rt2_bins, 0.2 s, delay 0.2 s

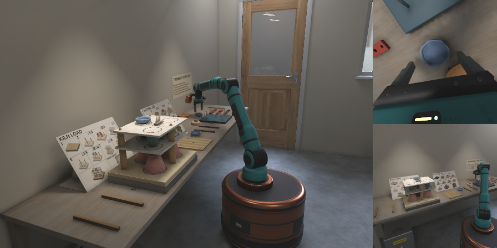R 432 -809 62, 0 1 -100, 59 81 1, 106. Base. Camera 533 1759 648, 1 -96 -27, -100 0 -3

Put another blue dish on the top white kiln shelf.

0 128 129 128 128 128 128 10 128 128 128
